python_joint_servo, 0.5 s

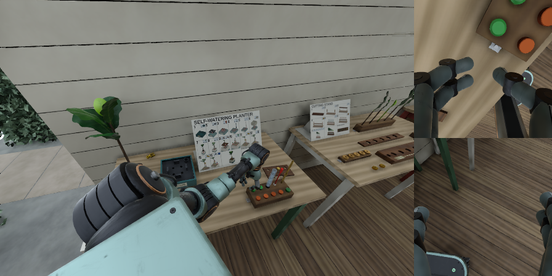R joints -57 12 137 0 -28 91, 306 -245 955, 78 7 -63, 17 -98 10, 126, tips 0 -75 146, 12 74 147, -12 74 147. L joints 27 9 75 8 -104 94, 546 306 918, -4 0 -100, 10 -99 0, 22, tips 0 20 144, 12 -19 145, -12 -19 145. Torso joints 833. Base. Head 53 39. Camera 102 69 1608, 46 63 -63, 80 -59 0
right.servo_j([-1.001, 0.215, 2.392, -0.004, -0.492, 1.589])
right.gripper.move(0.126)
right.move_thumb(0.000, -0.075, 0.146)
right.move_index(0.012, 0.074, 0.147)
right.move_middle(-0.012, 0.074, 0.147)
left.servo_j([0.467, 0.159, 1.314, 0.143, -1.821, 1.632])
left.gripper.move(0.022)
left.move_thumb(0.000, 0.020, 0.144)
left.move_index(0.012, -0.019, 0.145)
left.move_middle(-0.012, -0.019, 0.145)
torso.move(0.833)
base.move(0.000, 0.000, 0.000)
head.move(0.934, 0.679)

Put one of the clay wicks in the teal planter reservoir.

right.servo_j([-1.001, 0.215, 2.392, -0.003, -0.492, 1.588])
left.servo_j([0.522, 0.006, 1.196, 0.005, -1.721, 1.718])
left.gripper.move(0.032)
left.move_thumb(0.000, 0.025, 0.145)
left.move_index(0.012, -0.024, 0.146)
left.move_middle(-0.012, -0.024, 0.146)
